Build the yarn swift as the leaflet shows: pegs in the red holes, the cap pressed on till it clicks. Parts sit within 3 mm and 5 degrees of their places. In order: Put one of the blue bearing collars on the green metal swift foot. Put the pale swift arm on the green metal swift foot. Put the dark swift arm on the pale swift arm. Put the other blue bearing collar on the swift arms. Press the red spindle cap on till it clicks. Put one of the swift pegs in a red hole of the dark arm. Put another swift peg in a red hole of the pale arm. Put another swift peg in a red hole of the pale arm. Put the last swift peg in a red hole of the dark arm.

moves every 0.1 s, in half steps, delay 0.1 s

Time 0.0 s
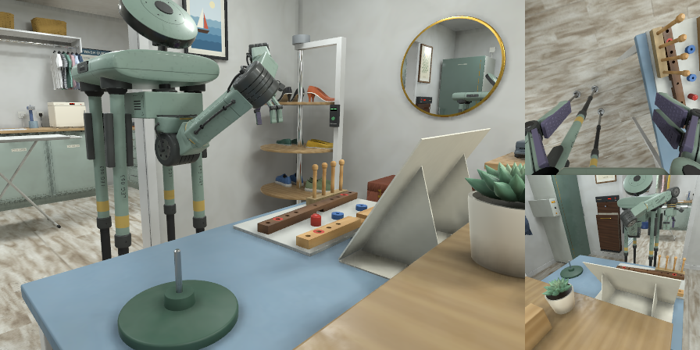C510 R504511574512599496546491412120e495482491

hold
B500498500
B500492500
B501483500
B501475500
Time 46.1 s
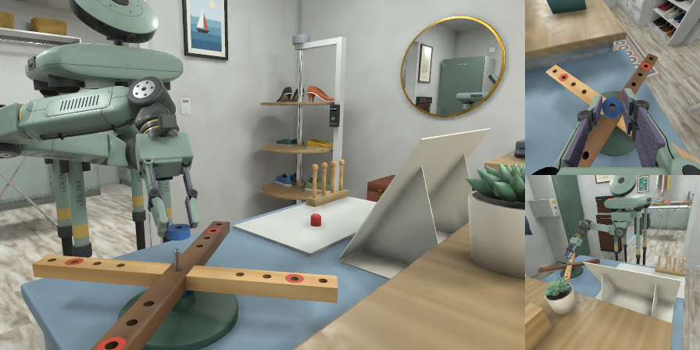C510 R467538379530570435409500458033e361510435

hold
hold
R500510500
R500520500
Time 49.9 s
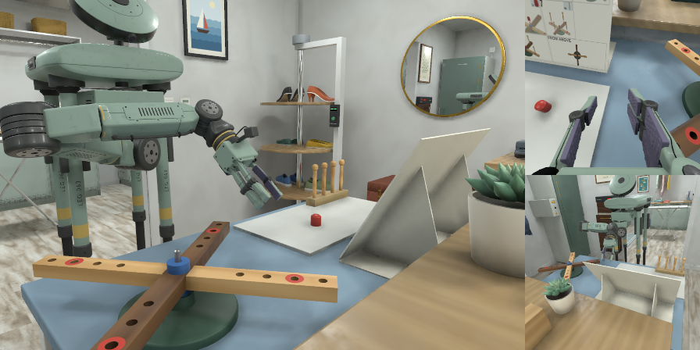C510 R503545447561568459445499416050e386508426

R559512591500476500500e585490492
R561514589499476498500e587492498
R559514589499476498500
R555518584501476498500
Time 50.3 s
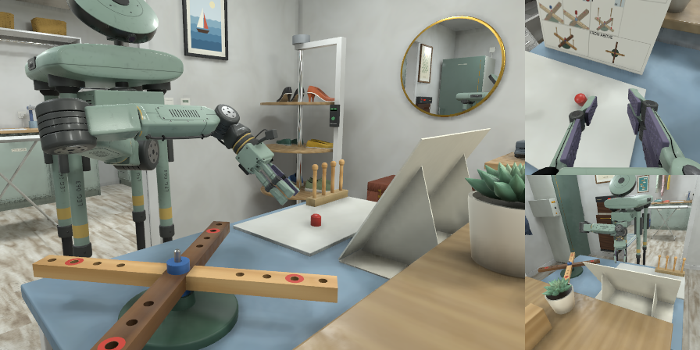C510 R516548466568567470460500408050e405506424

R553520576501478498500
R543528548500486500500
R528534519500494500500
R514524504
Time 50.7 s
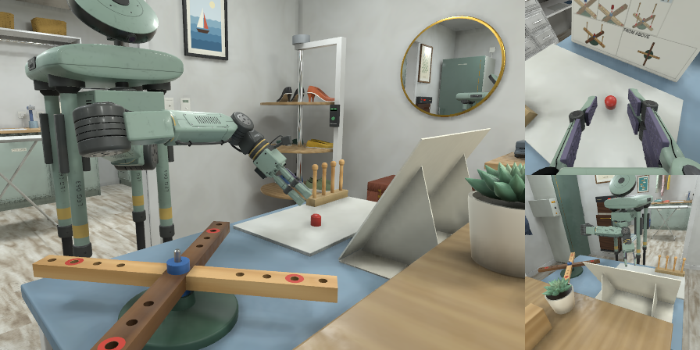C510 R527553479571567479472499404050e421508425

hold
hold
R499500498
hold
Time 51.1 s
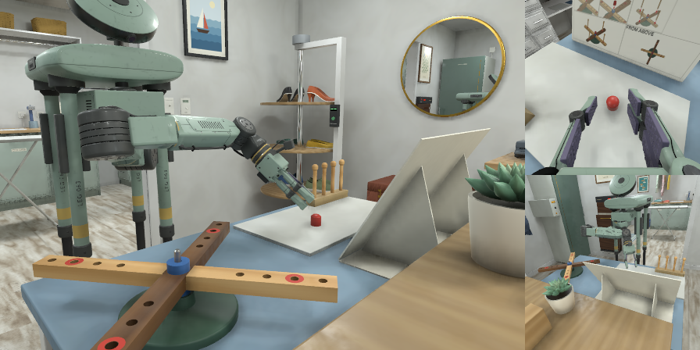C510 R528555480572567480473500404050e423510425

hold
hold
R499500498
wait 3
R512526497
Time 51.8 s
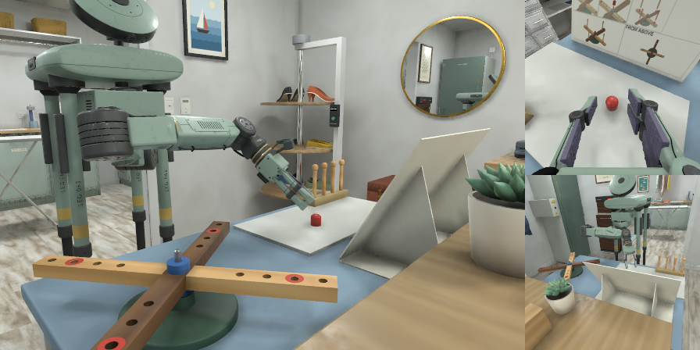C510 R528555479572567480473500404050e423510425

R523552493500500500489
R526556495e521524500
R518540497e515518500
R508520498
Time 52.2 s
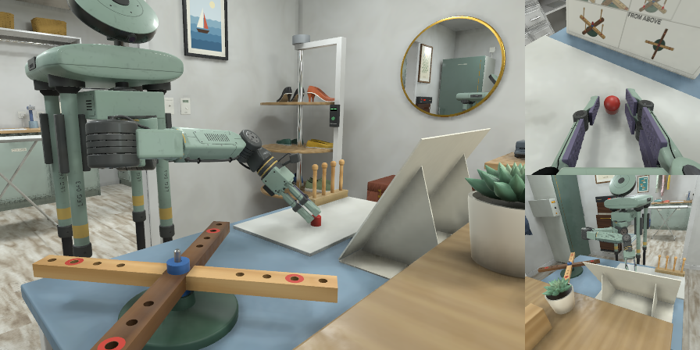C510 R532564478572567480473500404039e426514425

R502508499
hold
R500500500500500500461
hold
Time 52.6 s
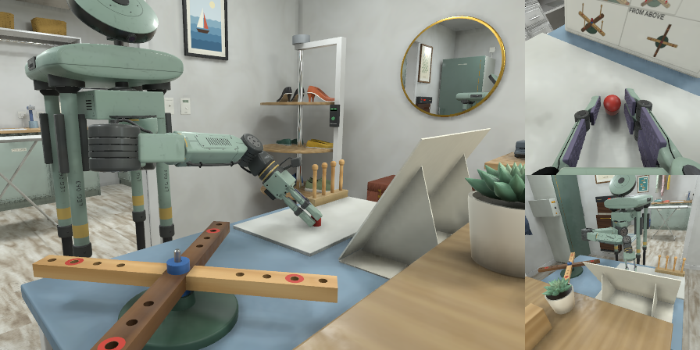C510 R532566478572567480473500404039e427516425

R500500500
hold
hold
hold
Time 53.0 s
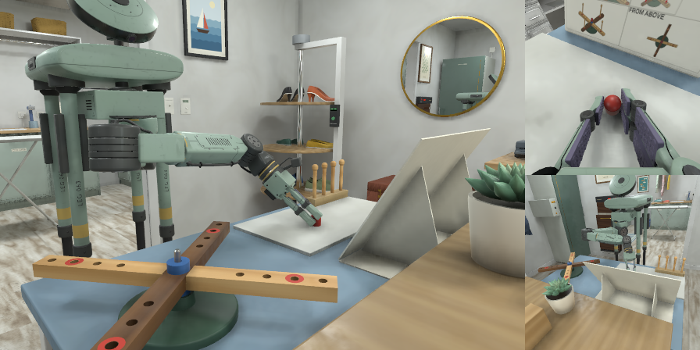C510 R533566478572567480473500404027e427516425

hold
hold
R496472493
R489446482500504500500
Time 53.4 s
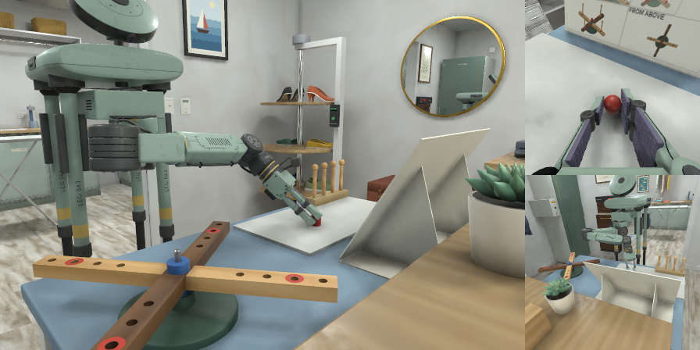C510 R532566478572567480473500404027e427516425

R469444457500512500500
R453458430500520500500e429472493
R444466414500522500500e415480493
R441470411500524500500e414482497
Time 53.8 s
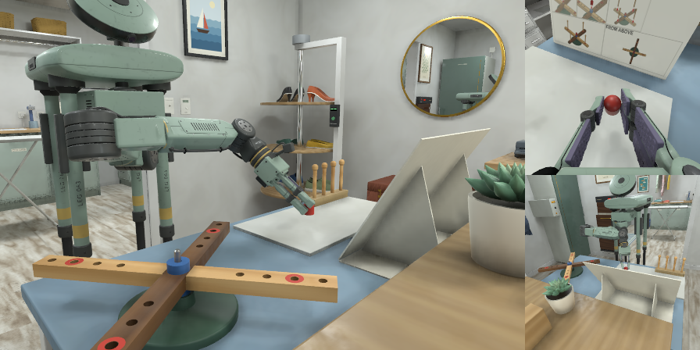C510 R525555467569567473463500407027e417510424

R439472411500524500500
R442474413500524500500
R441474411501524502500
R441476411501522502500
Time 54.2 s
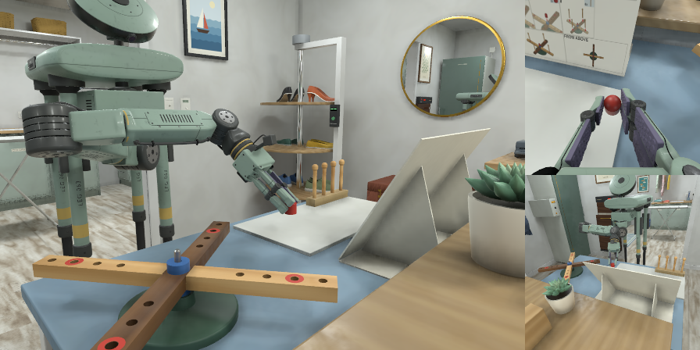C510 R512549448564567461448501415027e398508424

R441476409498522501500
R441478411498522501500
R442478413500522500500e438492522
R442478413500522500500
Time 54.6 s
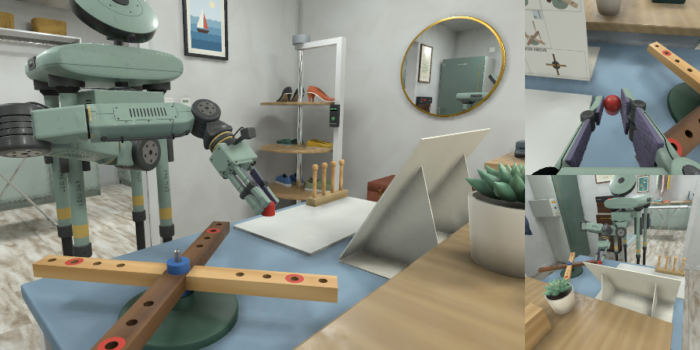C510 R499544429556567452435500424027e381508427

R441478411498522501500
R441482411500524500500
R441484409500524500500
R441484411498522501500
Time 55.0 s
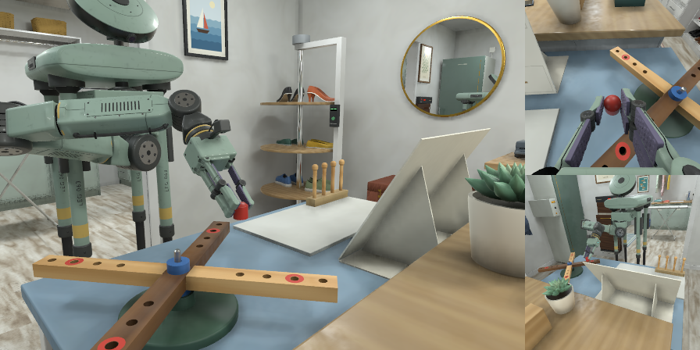C510 R486539410548567443423501436027e369508432

R441484411498522501500
R441486411500524500500
R441488411500524500500
R448492419498520501500e482496511
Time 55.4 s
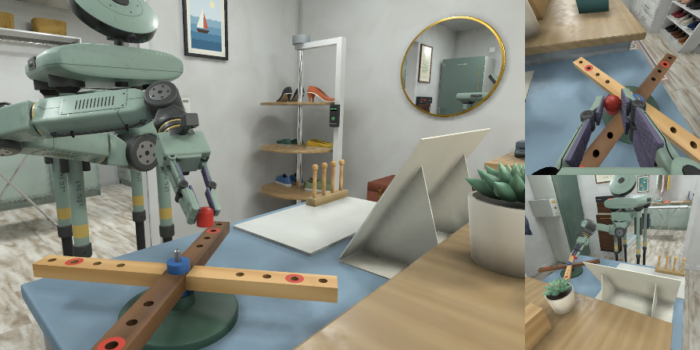C510 R473536390537567436413500450027e361508435

R464506440498514501500e491498507
R483522461500508500500
R495520483500504500500
hold
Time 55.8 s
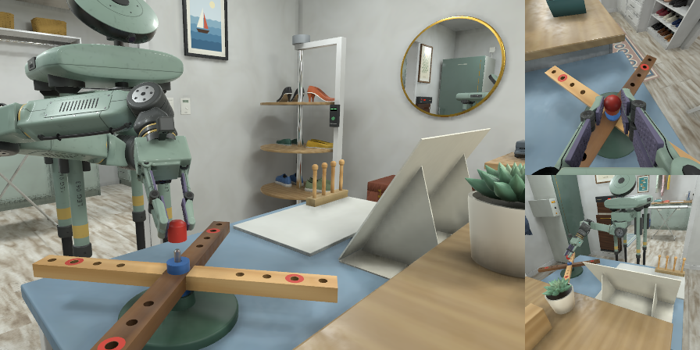C510 R466538379531567433409500458027e359509437

hold
hold
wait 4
R501500502
hold
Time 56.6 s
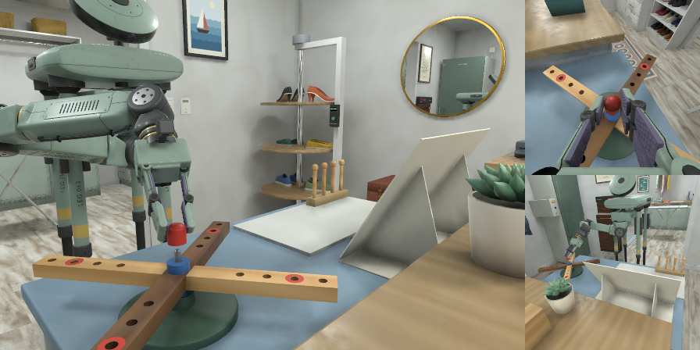C510 R466539379531567433409500458027e359509436

hold
hold
R499510498
R499520498
R500524500
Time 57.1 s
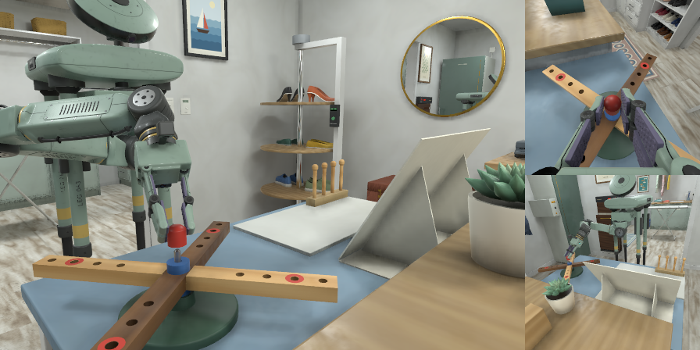C510 R466540379531567433409500458027e359510436

R501522502
R500520500
R500520500
R500520500
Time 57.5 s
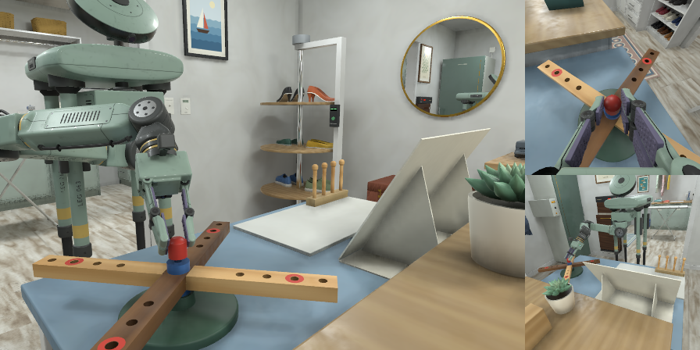C510 R466545379531567432409500458027e359512436

R500520500500500500500
R500520500
hold
hold
R502506499
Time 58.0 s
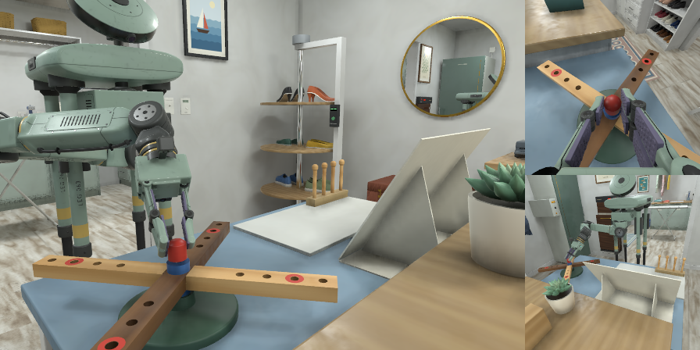C510 R466545379531565431409500458027e358513436

R502496499
R500494500
hold
hold
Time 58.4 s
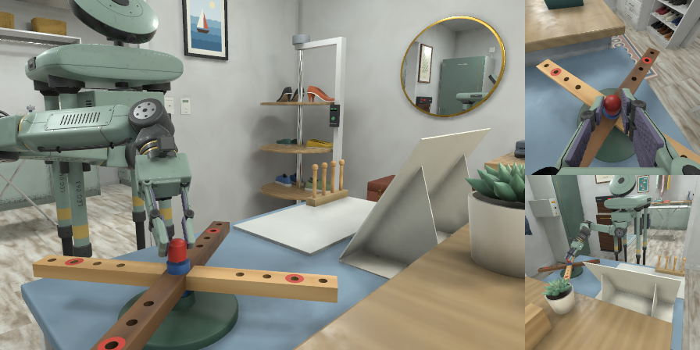C510 R466545379531567432409500458027e359513436

R500496500500500500517
R500498500
hold
R501504502
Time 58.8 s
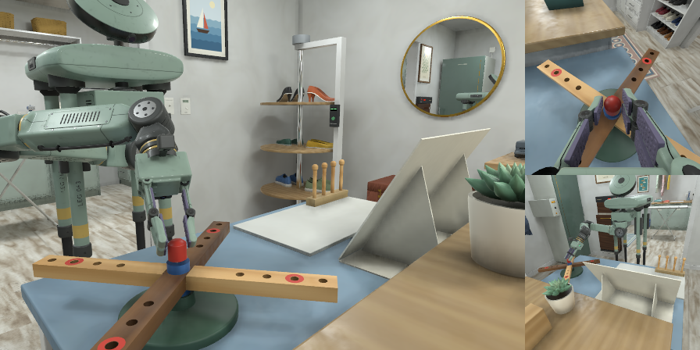C510 R466544379531567432409500458034e359513436

hold
hold
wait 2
R494476514
R491452536499498498490
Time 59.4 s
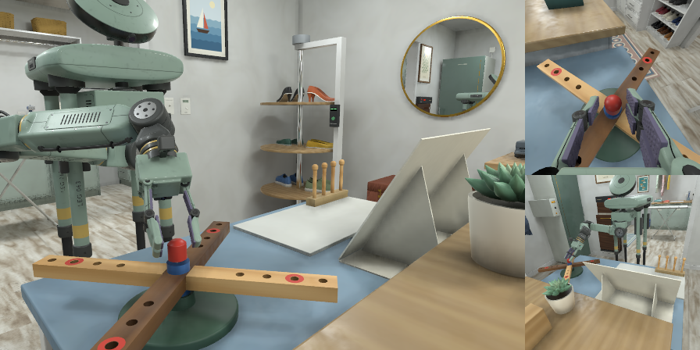C510 R466545379531567433409500458044e359513436

R508454564498490499500
R530474585498482501500
R548490595500476500500
R554496601500472500500
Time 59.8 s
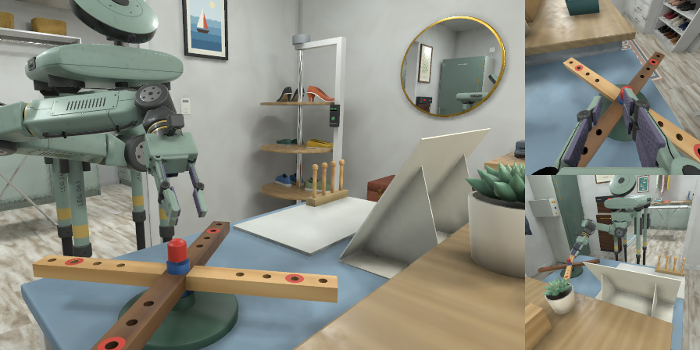C510 R469536394537566435413500450034e357509438

R556500601500472500500e522488490
R556502603499474498500
R555502599499476498500
R555502597500476500500
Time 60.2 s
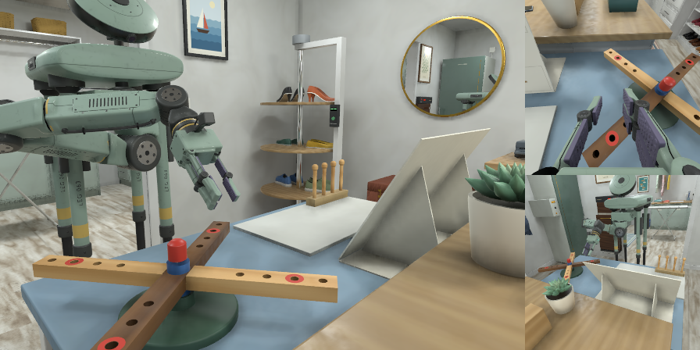C510 R481536415550565442424500435034e362507436

R558502600500476500500
R558504600500478500500
R557506598499478498500
R556504596499480498500
